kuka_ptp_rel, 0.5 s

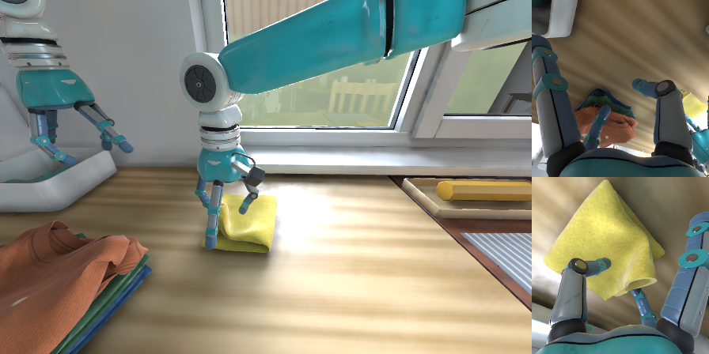R joints 87 4 -89 61 90 -72 -12, 452 72 44, 0 2 -100, 8 100 2, 40, tips 0 -26 123, 96 0 108, 0 27 124, -96 0 109. L joints 102 67 -113 97 -70 61 25, 485 316 146, -1 -3 -100, 96 -28 0, 47, tips 0 30 123, 96 0 108, 0 -30 124, -96 0 108. Torso joints 399. Base. Head 0 30. Camera 168 0 276, 87 0 -50, 0 -100 0

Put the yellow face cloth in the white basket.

R: PTP_REL {A1 -0.45, A2 -1.57, A3 0.99, A4 -2.06, A5 -0.15, A6 1.32, A7 -0.70}
R: GRIP(36.9)
R: SET_thumb({thumb_x 0.0, thumb_y 1.4, thumb_z -0.1})
R: SET_index({index_x 0.0, index_y 0.0, index_z 0.9})
R: SET_middle({middle_x 0.0, middle_y -2.0, middle_z -0.7})
R: SET_ring({ring_x -0.9, ring_y 0.0, ring_z -1.0})
L: GRIP(46.6)
